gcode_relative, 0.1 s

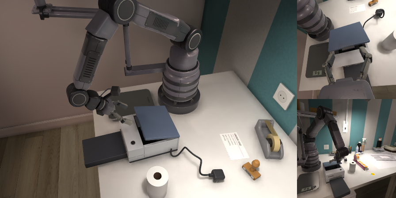R 221 -265 922, -9 73 -68, 99 12 0, 70. Camera 776 -284 1525, -71 12 -69, 17 98 0

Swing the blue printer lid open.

G91 G1 X0.1 Y0.5 Z-1.5
